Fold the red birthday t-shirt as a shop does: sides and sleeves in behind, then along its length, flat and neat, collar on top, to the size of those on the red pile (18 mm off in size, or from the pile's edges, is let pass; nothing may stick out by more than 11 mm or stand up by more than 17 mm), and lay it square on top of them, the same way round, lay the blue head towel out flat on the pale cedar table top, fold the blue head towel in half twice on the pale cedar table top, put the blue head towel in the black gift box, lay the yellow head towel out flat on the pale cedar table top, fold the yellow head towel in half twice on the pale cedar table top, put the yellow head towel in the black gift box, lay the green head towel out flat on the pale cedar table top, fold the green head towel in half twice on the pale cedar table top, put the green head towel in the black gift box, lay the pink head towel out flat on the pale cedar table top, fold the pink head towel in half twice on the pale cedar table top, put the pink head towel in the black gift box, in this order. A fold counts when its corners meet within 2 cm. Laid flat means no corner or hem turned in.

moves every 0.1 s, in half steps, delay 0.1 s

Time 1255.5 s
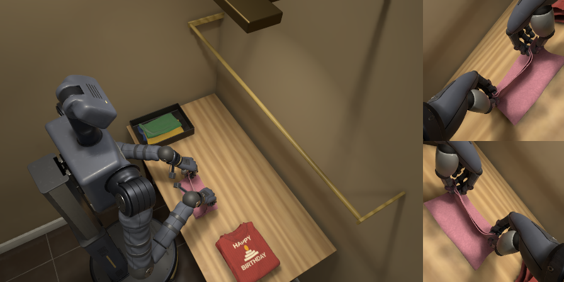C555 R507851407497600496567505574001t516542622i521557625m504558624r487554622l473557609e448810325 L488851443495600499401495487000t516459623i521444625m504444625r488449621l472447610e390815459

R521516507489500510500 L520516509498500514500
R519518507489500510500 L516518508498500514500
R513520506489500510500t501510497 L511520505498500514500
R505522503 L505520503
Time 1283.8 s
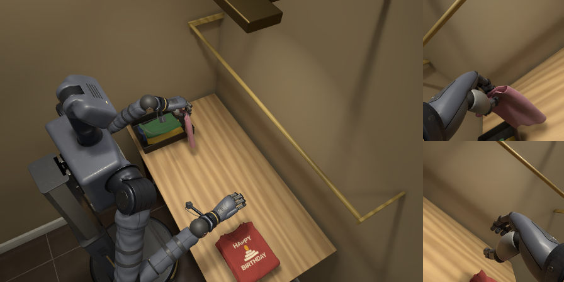C555 R537813388550577541559436549045t515517625i521576625m504577625r487578622l472580609e439797305 L484795496534593515416538461001t516458622i521443625m504442624r487446621l472444609e383808481

L500498520
L501498527
L501498536501500498500
L501496540
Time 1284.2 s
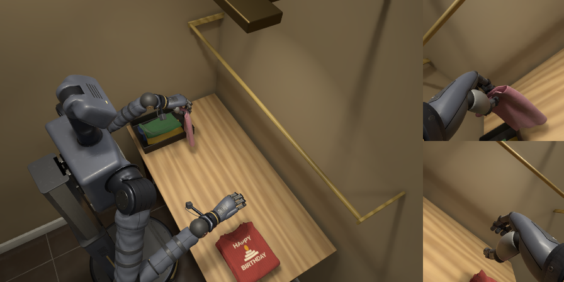C555 R537813388550577541559436549045t515517625i521576625m504577625r487578622l472580609e439797305 L484795500534593515416537461001t516458622i521443625m504442624r487446621l472444609e382807483

L501496540
L500496542
L501498540
L500498542501500498500
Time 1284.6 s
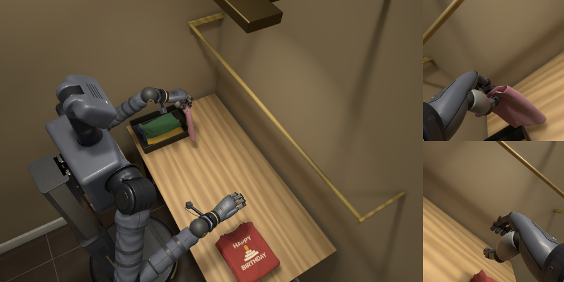C555 R537813388550577541559436549045t515517625i521576625m504577625r487578622l472580609e439797305 L484794508535592516416538461001t516458622i521443625m504442624r487446621l472444609e381805487

L501498540
L501498540
L500498542
L500498542
